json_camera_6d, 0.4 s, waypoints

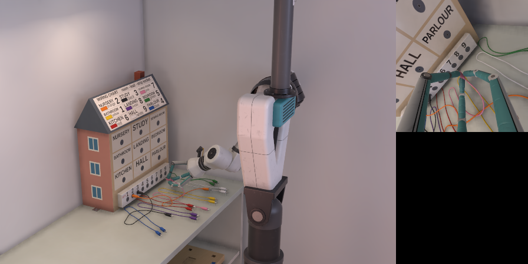R -113 199 2366, -66 35 66, 59 79 17, 8, tips 0 -12 198, 9 5 199, -9 5 199. Base. Camera 1011, -1 -94 -33
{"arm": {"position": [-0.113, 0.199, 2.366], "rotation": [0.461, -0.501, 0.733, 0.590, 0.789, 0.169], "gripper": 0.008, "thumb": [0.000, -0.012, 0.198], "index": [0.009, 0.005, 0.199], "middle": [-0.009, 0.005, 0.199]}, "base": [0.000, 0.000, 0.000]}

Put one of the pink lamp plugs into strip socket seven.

{"arm": {"position": [-0.129, 0.206, 2.378], "rotation": [0.463, -0.500, 0.732, 0.590, 0.790, 0.168], "gripper": 0.000, "thumb": [0.000, -0.009, 0.197], "index": [-0.005, 0.002, 0.194], "middle": [0.006, 0.002, 0.194]}, "base": [0.000, 0.000, 0.000]}
